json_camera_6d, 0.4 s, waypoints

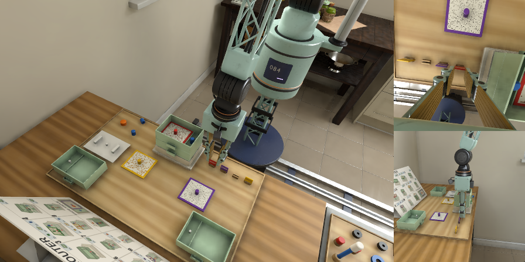R 69 101 915, -8 67 73, -88 -39 26, 29. Base. Camera 784, 9 -67 -73
{"arm": {"position": [0.069, 0.101, 0.915], "rotation": [-0.460, 0.628, -0.628, -0.884, -0.391, 0.257], "gripper": 0.029}, "base": [0.000, 0.000, 0.000]}

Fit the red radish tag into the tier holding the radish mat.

{"arm": {"position": [0.068, -0.003, 0.823], "rotation": [-0.460, 0.626, -0.630, -0.884, -0.391, 0.256], "gripper": 0.022}, "base": [0.000, 0.000, 0.000]}
